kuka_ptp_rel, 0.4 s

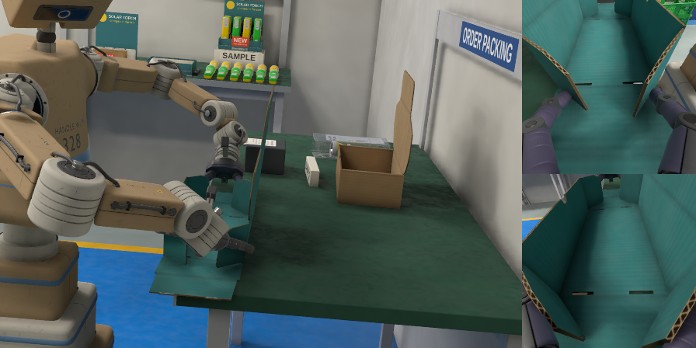R joints 76 56 -88 103 -30 34 151, 386 -124 819, -4 91 -41, 99 -2 -14, 126, tips 0 -90 136, 0 90 136. L joints 82 62 -97 98 -30 42 138, 393 186 805, -2 -90 -44, -100 2 0, 96, tips 0 57 147, 0 -55 148. Torso joints 353. Base. Camera 489 -1576 1347, 0 97 -26, 100 2 8

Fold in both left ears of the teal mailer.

L: PTP_REL {A1 -1.67, A2 -1.72, A3 1.90, A4 2.60, A5 1.75, A6 -4.03, A7 2.98}
L: GRIP(82.1)
L: SET_thumb({thumb_x 0.0, thumb_y -4.0, thumb_z -0.1})
L: SET_index({index_x 0.0, index_y 4.8, index_z -0.3})
